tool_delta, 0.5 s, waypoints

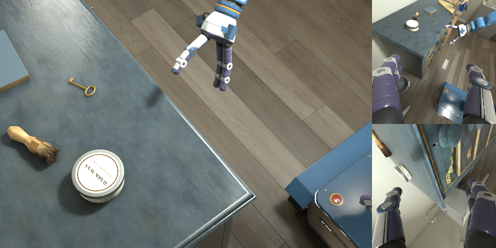R 20 1068 755, -39 58 -72, 67 71 21, 126, tips 0 -75 146, 12 74 146, -12 74 147. L 316 821 407, -66 59 47, 49 -14 86, 126, tips 0 75 145, 12 -74 147, -12 -74 147. Camera 1288, -1 86 51, 100 1 0

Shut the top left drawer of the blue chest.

done
